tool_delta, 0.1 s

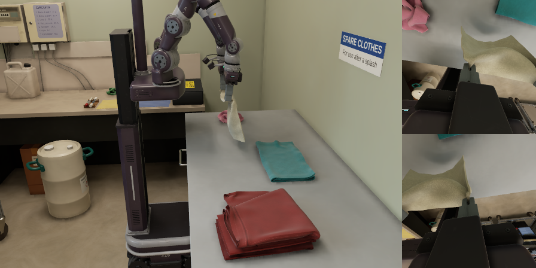R 110 452 1497, -11 99 3, 5 4 -100, 4. L 100 453 1684, -1 100 1, 5 1 -100, 4. Base. Camera 1534, -1 38 92, 100 2 0

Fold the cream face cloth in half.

R500500500500500500498 L500498500500500500499 B500500500
